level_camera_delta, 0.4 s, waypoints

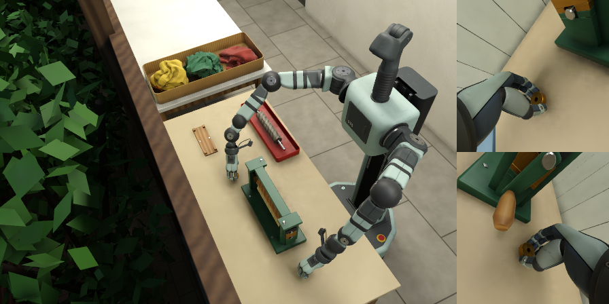R -100 1469 1024, 0 100 -2, -12 -2 -99, 24, tips 13 20 104, 17 57 105, 3 55 105, -11 51 102. L 174 1469 554, -1 100 0, 92 1 38, 23, tips 13 -20 104, 18 -56 105, 3 -56 106, -11 -50 102. Base. Camera 1487, -7 78 62, 100 9 0

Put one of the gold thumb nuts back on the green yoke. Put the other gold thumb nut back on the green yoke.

R501492499500499500485t501512497i500492498m500497499r500500500 L499493501500500500485t502483496i499509497m501506498r500500500 B500500500
